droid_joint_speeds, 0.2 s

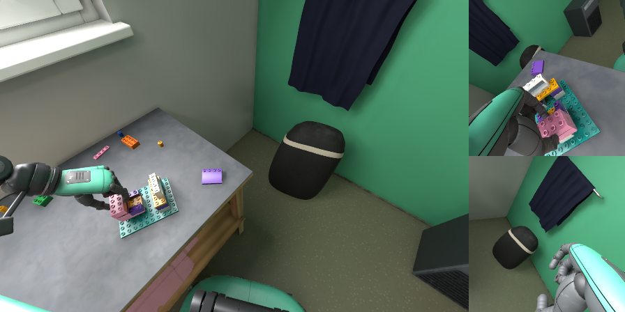R joints 62 113 -17 138 103 -71 40, 380 -298 355, 1 0 -100, 100 0 1, 28, tips 16 17 107, 16 76 108, 7 43 74, -10 40 66, -22 40 59. L joints 82 121 -99 129 118 -42 -65, 297 378 75, -2 1 -100, -62 78 2, 15, tips 15 -26 124, 15 -67 125, 7 -45 63, -10 -43 56, -22 -42 51. Torso joints 173. Base. Head 12 40. Camera 175 18 508, 59 16 -79, 20 -98 -4

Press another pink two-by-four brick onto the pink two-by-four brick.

[-0.02, -0.01, 0.02, 0.00, -0.01, -0.01, 0.01, 0.71, 0.000, 0.000, 0.000, 0.000, 0.000, 0.000, 0.000, 0.000, 0.000, 0.000, 0.000, 0.000, 0.000, 0.000, 0.000, 0.00, -0.03, -0.02, -0.02, 0.00, 0.02, -0.01, 1.00, -0.008, 0.001, 0.000, 0.000, 0.000, 0.000, 0.000, 0.000, 0.000, 0.000, 0.000, 0.000, 0.000, 0.000, 0.000, 0.000, 0.000, 0.000, 0.00, 0.00, 0.00]
